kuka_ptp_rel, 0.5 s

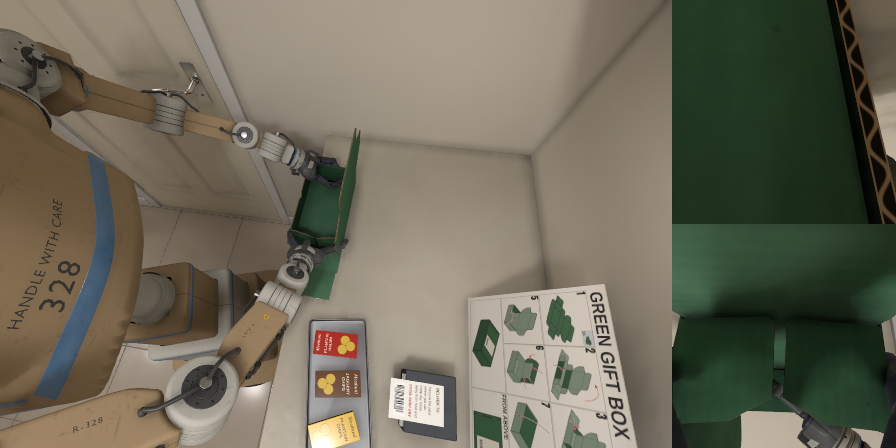R joints 59 -3 -111 50 -9 1 -18, 441 108 873, 27 69 -67, -93 36 0, 126, tips 0 -84 141, 0 76 145. L joints 18 28 -32 71 -11 -20 -57, 544 291 864, 77 -19 -61, 28 96 6, 4, tips 0 13 145, 0 -7 144. Torso joints 637. Base. Camera 475 -223 1670, 3 41 -91, 99 -16 -4

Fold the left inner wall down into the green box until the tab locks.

R: PTP_REL {A1 -0.06, A2 0.28, A3 -0.03, A4 0.86, A5 0.19, A6 -0.90, A7 -0.06}
L: PTP_REL {A1 7.15, A2 2.32, A3 0.41, A4 2.73, A5 -17.03, A6 -12.63, A7 8.19}
L: GRIP(0.0)
